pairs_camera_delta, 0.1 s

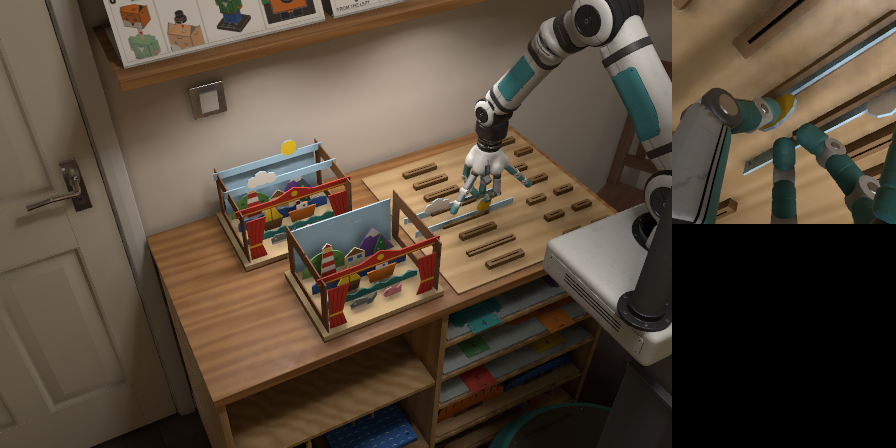R 378 -78 1793, 3 75 66, -44 -58 69, 20, tips 0 -19 147, 112 -37 129, 11 14 146, -11 15 147, -113 -37 129. Base. Camera 1213, -3 -75 -66

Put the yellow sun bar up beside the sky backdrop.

position x=+0 y=+3 z=+3 rotation rx=+0.1 ry=+0.0 rz=+0.0 grip=-4 thumb thumb_x=+0 thumb_y=+4 thumb_z=+0 index index_x=+0 index_y=+0 index_z=+0 middle middle_x=-2 middle_y=-3 middle_z=+0 ring ring_x=+2 ring_y=-3 ring_z=+0 little little_x=+0 little_y=+0 little_z=+0 | base forward=+0 left=+0 turn_left=+0.0
